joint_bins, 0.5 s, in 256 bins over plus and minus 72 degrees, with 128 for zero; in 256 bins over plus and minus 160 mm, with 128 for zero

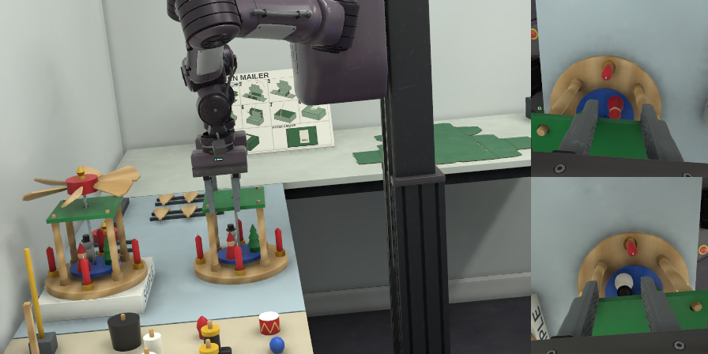R joints 101 4 -114 114 -65 1 108, 313 21 164, 0 -2 -100, -100 1 0, 40. L joints 105 45 -125 134 -65 -9 83, 314 173 164, 0 1 -100, 100 -1 0, 40. Torso joints 784. Base. Camera 234 1754 649, -1 -96 -26, -100 3 -9

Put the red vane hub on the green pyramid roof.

130 137 126 131 130 128 122 93 131 141 133 130 120 133 119 94 129 128 128 128
